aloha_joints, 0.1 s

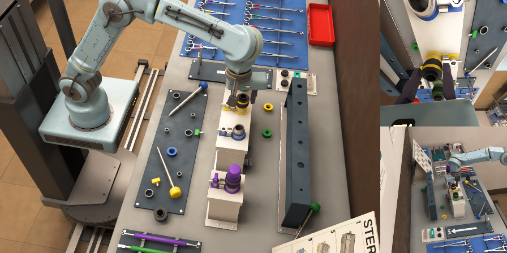R joints 8 26 -4 76 -26 92 -140, 591 -99 162, 1 -1 -100, -98 -18 -1, 44. Torso joints 414. Base. Camera 606 -826 917, -12 62 -77, 98 19 0
[0.136, 0.458, -0.074, 1.331, -0.448, 1.604, -2.440, 0.61, 0.414, 0.000, 0.000, 0.000]

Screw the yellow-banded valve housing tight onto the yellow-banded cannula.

[0.198, 0.472, 0.006, 1.306, -0.485, 1.616, -2.778, 0.60, 0.414, 0.000, 0.000, 0.000]
